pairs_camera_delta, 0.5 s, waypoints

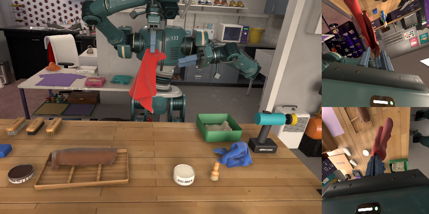R -33 -230 886, -5 98 19, -4 -20 98, 2. L 83 -180 898, -98 22 0, -4 -18 -98, 30. Base. Camera 604, 6 -90 -43

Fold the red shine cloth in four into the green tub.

R: position x=+0 y=+0 z=+0 rotation rx=+0.0 ry=+0.1 rz=+0.0 grip=-2 | L: position x=-32 y=-30 z=-18 rotation rx=-11.2 ry=+5.9 rz=-9.3 grip=-3 | base forward=+0 left=+0 turn_left=+0.0
